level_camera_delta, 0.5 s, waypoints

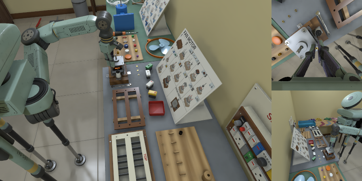R -159 640 772, 0 100 0, -43 0 -90, 7. Base. Camera 770, -3 75 66, 100 4 0

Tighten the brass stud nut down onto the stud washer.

R499501498500531500515 B500500500
